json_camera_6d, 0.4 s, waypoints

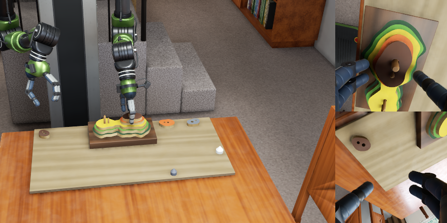R -442 -43 1760, 26 97 2, 95 -25 -19, 53, tips 0 -35 146, 12 34 147, -12 34 147. L -145 9 1818, -2 83 56, 29 54 -79, 65, tips 0 42 145, 12 -41 147, -12 -41 146. Camera 1096, 4 -84 -54
{"right": {"position": [-0.442, -0.043, 1.760], "rotation": [0.178, -0.067, 0.982, 0.949, -0.252, -0.189], "gripper": 0.053, "thumb": [0.000, -0.035, 0.146], "index": [0.012, 0.034, 0.147], "middle": [-0.012, 0.034, 0.147]}, "left": {"position": [-0.145, 0.009, 1.818], "rotation": [0.958, -0.143, 0.248, 0.286, 0.542, -0.790], "gripper": 0.065, "thumb": [0.000, 0.042, 0.145], "index": [0.012, -0.041, 0.147], "middle": [-0.012, -0.041, 0.146]}}

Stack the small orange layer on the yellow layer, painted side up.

{"right": {"position": [-0.441, -0.071, 1.742], "rotation": [0.172, -0.066, 0.983, 0.951, -0.251, -0.183], "gripper": 0.053, "thumb": [0.000, -0.036, 0.146], "index": [0.012, 0.034, 0.147], "middle": [-0.012, 0.034, 0.147]}, "left": {"position": [-0.143, -0.020, 1.800], "rotation": [0.958, -0.143, 0.248, 0.285, 0.541, -0.791], "gripper": 0.066, "thumb": [0.000, 0.042, 0.145], "index": [0.012, -0.041, 0.147], "middle": [-0.012, -0.042, 0.146]}}
